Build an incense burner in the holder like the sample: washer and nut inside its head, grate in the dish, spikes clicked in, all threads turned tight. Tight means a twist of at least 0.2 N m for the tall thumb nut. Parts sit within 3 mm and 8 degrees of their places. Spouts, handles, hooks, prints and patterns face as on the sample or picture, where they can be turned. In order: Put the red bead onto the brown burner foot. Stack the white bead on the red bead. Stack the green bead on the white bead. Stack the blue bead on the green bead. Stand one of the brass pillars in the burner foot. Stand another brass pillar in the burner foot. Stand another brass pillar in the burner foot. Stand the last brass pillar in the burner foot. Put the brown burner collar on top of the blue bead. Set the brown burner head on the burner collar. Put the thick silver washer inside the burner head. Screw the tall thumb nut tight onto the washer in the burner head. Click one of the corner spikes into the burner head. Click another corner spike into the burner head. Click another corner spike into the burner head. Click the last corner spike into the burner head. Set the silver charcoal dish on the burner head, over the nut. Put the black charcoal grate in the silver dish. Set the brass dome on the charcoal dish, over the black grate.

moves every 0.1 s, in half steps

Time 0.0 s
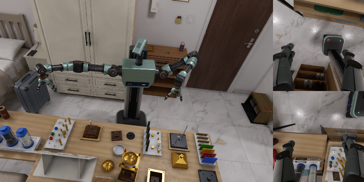C542 R327789554500600500600500504126t500425646i512574647m488574647e389750600 L612788553500600500400500496126t500575645i512426647m488426647e653714619

R502498502 L502498502
R502496502
R500488502e500492500 L502492502e502496500
R500482504e500488500 L502484504e502488500
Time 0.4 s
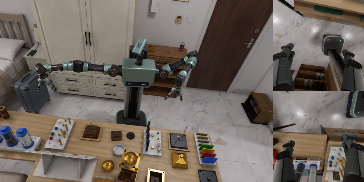C542 R327787554500600500600500504126t500425646i512574647m488574647e389749600 L612787553500600500400500496126t500575645i512426647m488426647e653713619

R502476504e500480500 L502478504e500480500
R502468502e500472500 L500472504e500472500
R502460502e500464500 L500464502e500464500
R502456502e500458500 L502458502e498458500
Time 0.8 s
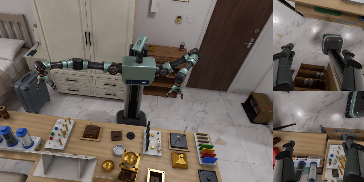C542 R328781554500600500600500504126t500425646i512574647m488574647e389743600 L612781553500600500400500496126t500575645i512426647m488426647e653708619

R502450502e502448500 L502450502e494450503
R500444504e502440500 L502446502e491446505
R500446502e502444500 L502448502e493448505
R500454502e500456500 L500456504e500458500
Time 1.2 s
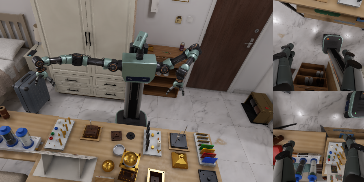C542 R327770554500600500600500504126t500425646i512574647m488574647e390731600 L612770553500600500400500496126t500575645i512426647m488426647e651696620

R502456502e500458500 L500456502e502458500
R502456502e500460500 L502458502e502458500
R502454502e500458500 L502458502e500458500
R502454502e500456500 L502456502e500458500
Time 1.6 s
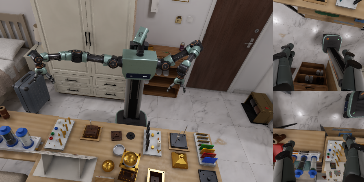C542 R328761554500600500600500504126t500425646i512574647m488574647e390722600 L612761553500600500400500496126t500575645i512426647m488426647e651687620

R500454504e500456500 L502456504e500456500
R500452504e500454500 L502454504e498454502
R502454502e500458500 L502456502e500458500
R502454502e500456500 L502456502e500456500
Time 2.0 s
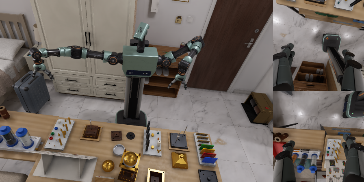C542 R327751554500600500600500504126t500425646i512574647m488574647e390713600 L612751553500600500400500496126t500575645i512426647m488426647e651678620

R502456502e500458500 L502458502e502458500
R502458504e500462500 L500460504e502460500
R502454504e500458500 L500456504e500458502
R502454502e500458500 L502456502e500458500
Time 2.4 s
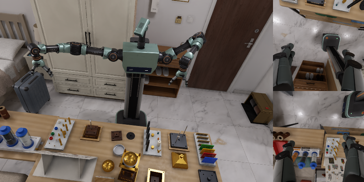C542 R327742554500600500600500504126t500425646i512574647m488574647e390704600 L612742553500600500400500496126t500575645i512426647m488426647e651669620

R500456502e500460500 L502458502e502460500
R502456502e500458500 L502458504e500460500
R502454504e500458500 L502456504e500458500
R502454504e500458500 L502456502e498456500
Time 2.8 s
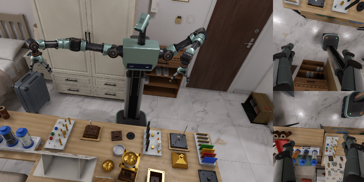C542 R328733554500600500600500504126t500425646i512574647m488574647e390694600 L612733553500600500400500496126t500575645i512426647m488426647e651659620

R502456502e500460500 L502458502e500458500
R500454504e500458500 L502458504e500460500
R502458504e500460500 L502460504e502462500
R502456504e500460500 L502458504e500460500
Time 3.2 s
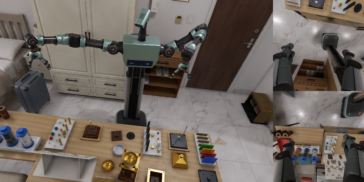C542 R327724554500600500600500504126t500425646i512574647m488574647e390686600 L612724553500600500400500496126t500575645i512426647m488426647e651651620

R502456502e500460500 L502458502e500458500
R502456502e500458500 L502458502e500458500
R502460502e500462500 L502460504e502462500
R502456504e500460500 L502458504e500460500
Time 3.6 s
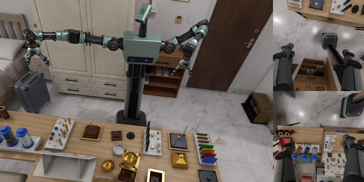C542 R327716554500600500600500504126t500425646i512574647m488574647e390677600 L612715553500600500400500496126t500575645i512426647m488426647e651642620

R502456504e500460500 L502458504e500458500
R502454504e500458500 L502458504e500458500
R502456504e500458500 L502458504e500458500
R502458504e500460500 L502460502e500460500
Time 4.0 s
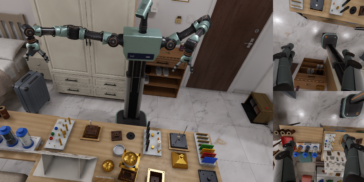C542 R327707554500600500600500504126t500425646i512574647m488574647e390668600 L612706553500600501400500496126t500575645i512426647m488426647e651633620

R502458502e500462500 L502460502e502460500
R502462502e498470500 L502464504e508466497
R502468504e496480500 L502470504e511474495
R502476504e498484500 L502478504e507480495
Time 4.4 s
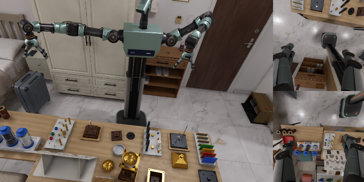C542 R327700554500600500600500504126t500425646i512574647m488574647e389661600 L612699553500600500400500496126t500575645i512426647m488426647e653626619

R502484502e500488500 L502486504e502486500
hold
R502494504
hold
hold
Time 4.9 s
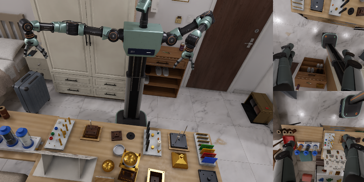C542 R327698554500600500600500504126t500425646i512574647m488574647e389660600 L612698553500600500400500496126t500575645i512426647m488426647e653624619

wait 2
R504504500
R503520492498502498500
R504538481496504496500
R505556473494504497500
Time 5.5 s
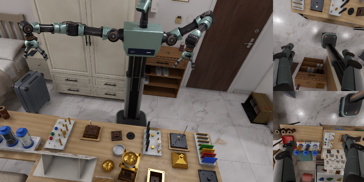C542 R328703552501600499600499503126t500425646i512574647m488574647e389662599 L612698553500600500400500496126t500575645i512426647m488426647e653624619

R505572469494506499500
R500584468494508501500e499536488
R495588470494512505500e499532492
R487590477495514511500e501532494
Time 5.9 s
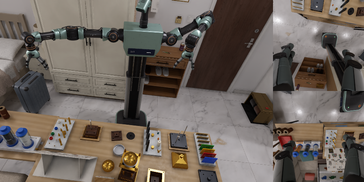C542 R327721545501600495600499496126t500425646i512574647m488574647e389670597 L612698553500600500400500496126t500575645i512426647m488426647e653624619

R484594480496512515500e502538498 L502498504
R478598484496512519500
R477602489494514521500
R479606494492514521500
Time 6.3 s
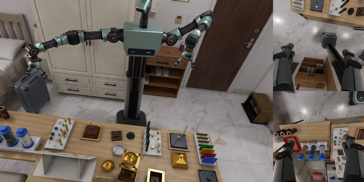C542 R322743541488599493599511487126t500425646i512574647m488574647e389678597 L612698553500600500400500496126t500575645i512426647m488426647e653624619

R482612500492512521500
R485612508490512521500
R487612514486512522500
R491608525486510522500
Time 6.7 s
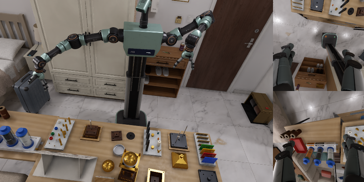C542 R318768542472595488594524476126t500425646i512574647m488574647e390689601 L612698553500600500400500496126t500575645i512426647m488426647e653624619

R497600528484506520500
R501590528482504520500
R509580527480500520500
R519568522478496519500
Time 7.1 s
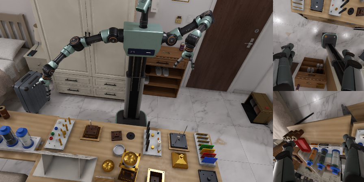C542 R318788547458588478589534470126t500425646i512574647m488574647e393697608 L612698553500600500400500496126t500575645i512426647m488426647e653624619

R528556517478492515500
R540548514475488511500
R554544512474484505500
R564538513474482499500
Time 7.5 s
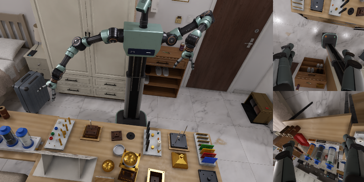C542 R326799550454579459589536471126t500425646i512574647m488574647e395701617 L612698553500600500400500496126t500575645i512426647m488426647e653624619

R572532514475482495500
R576526517477482491500
R577520519478484486500
R577516521480486484500
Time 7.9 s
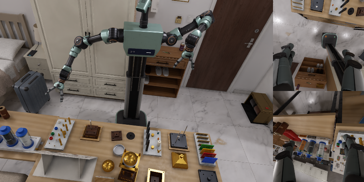C542 R342806552465573441594526477126t500425646i512574647m488574647e397703625 L612698553500600500400500496126t500575645i512426647m488426647e653624619

R575512524482486484500
R567508523486486483500
R559504519488488485500
R550502516490492487500
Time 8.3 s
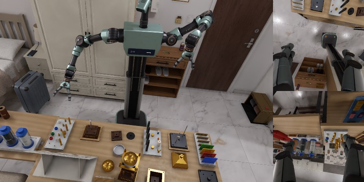C542 R357808556480569430598512484126t500425646i512574647m488574647e398702631 L612698553500600500400500496126t500575645i512426647m488426647e653624619

R538500514493494491500
R525498511495496493500
R513498507
hold
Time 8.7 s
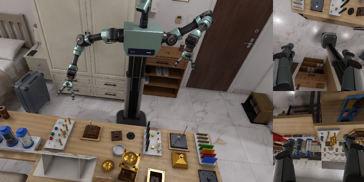C542 R362808559485567427599506486126t500425646i512574647m488574647e399702633 L612698553500600500400500496126t500575645i512426647m488426647e653624619

hold
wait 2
R502498502
R502496502
hold
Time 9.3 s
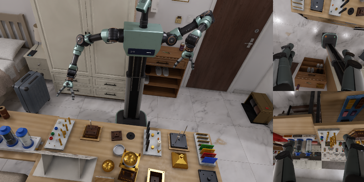C542 R363808559485567427599506486126t500425646i512574647m488574647e399702633 L612698553500600500400500496126t500575645i512426647m488426647e653624619

hold
hold
R479492494498508504500t500507500i500494500m500494500
R458484489497518510500t500512500i500488500m500488500
R450484490499524510500t500511500i500489500m500489500
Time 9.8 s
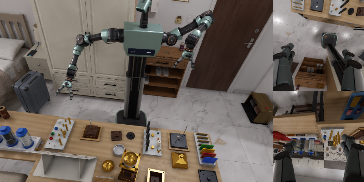C542 R358807557478566428597510480118t500432646i512567647m488567647e398701632 L612698553500600500400500496126t500575645i512426647m488426647e653624619

R451486496501528508500t500509499i500490499m500490499
R453490497503528506500t500507500i500489500m500489500
R460494503506526503500t500506500i500489500m500489500
R466496504506524501500t500506500i500488500m500488500
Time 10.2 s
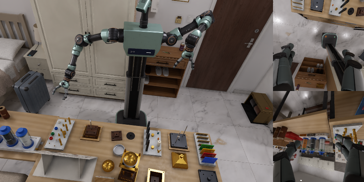C542 R348805557462566435591514461094t500442646i512553647m488553647e397700630 L612698553500600500400500496126t500575645i512426647m488426647e653624619

R474498505506522499500t500506500i500489500m500489500
R479500506508522497500t500507500i500489500m500489500
R483502508509522495500t500508500i500488500m500488500
R487502508507522493500t500509500i500488500m500488500
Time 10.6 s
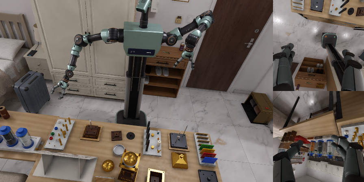C542 R342805558454570446584515448073t500450646i512540647m488540647e396699627 L612698553500600500400500496126t500575645i512426647m488426647e653624619

R493502507509520491500t500509500i500488500m500488500
R495504509509518489500t500509500i500489500m500489500
R499506512511518489500t500510500i500495500m500495500
R504508518513518488500t500512500i500496500m500496500
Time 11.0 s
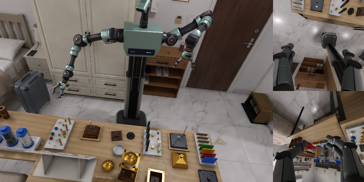C542 R341807560453577457577513438049t500461646i512527647m488527647e395698625 L612698553500600500400500496126t500575645i512426647m488426647e653624619

R512510519516518484500t500512500
R519514522518516480500t500505499i500494499m500494499
R529514521518512478500t500516495i500485496m500485496
R536514520517510476500t500507498i500495499m500495499
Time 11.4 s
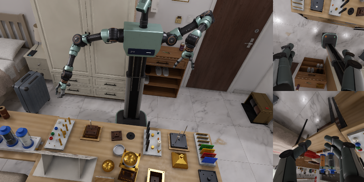C542 R345810564460587473571511431030t500474645i512521646m488521646e394697623 L612698553500600500400500496126t500575645i512426647m488426647e653624619

R542512517517508474500t500500501i500504501m500504501
R548512515515504472500
R552508512513502472500
R553506508509500473500
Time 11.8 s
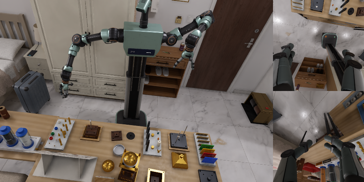C542 R355813567477596484570505429032t500475645i512524647m488524647e393696621 L612698553500600500400500496126t500575645i512426647m488426647e653624619

R541502505506500479500
R518498502503500490500
R504498502
hold
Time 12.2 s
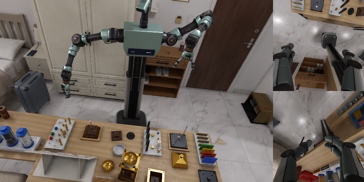C542 R360814568486598487571500429033t500474646i512524647m488524647e393695620 L612698553500600500400500496126t500575645i512426647m488426647e653624619

hold
hold
B500499501
B499493507
R500498502 B497483518
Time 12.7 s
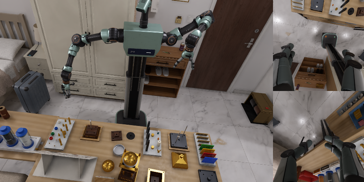C542 R360813567486598487571500430033t500474646i512524647m488524647e392696620 L612698554500600500400500495126t500575645i512426647m488426647e652624620

B495471531
B494461542
B493451553
B493443561
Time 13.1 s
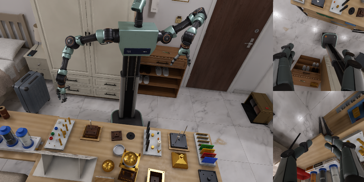C542 R353813549488598485579501438033t500474646i512524647m488524647e379696605 L605699566500600500401500484126t500575645i512426647m488426647e636623636

B492437567
B492434571
B493436570
B493435571
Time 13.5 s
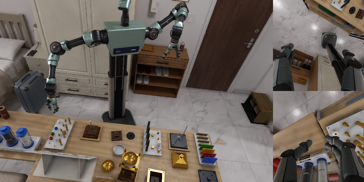C542 R344814516491598483590500456033t500474646i512524647m488524647e359696576 L587698584500600500407500464126t500575645i512426647m488426647e604624660

B493439567
B493443562
B493449555
B494459545
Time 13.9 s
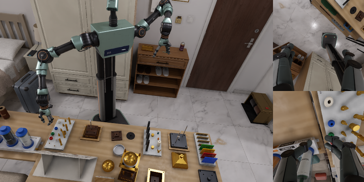C542 R343814485495598482596500473033t500474646i512524647m488524647e346696547 L569698597500600500415500447126t500575645i512426647m488426647e572624675

B495469534
B497480523
B499491510
hold
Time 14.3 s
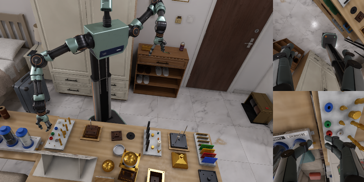C542 R344814472496598482598500481033t500474646i512524647m488524647e343695534 L561698600500600501419501441126t500575645i512426647m488426647e560625679

hold
hold
hold
hold
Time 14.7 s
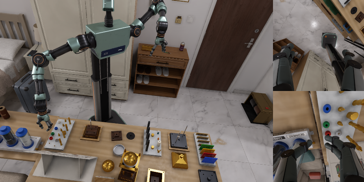C542 R346813473496598481598501481033t500474646i512524647m488524647e343696535 L563699601500600500419500441126t500575645i512426647m488426647e559624679

hold
hold
hold
hold
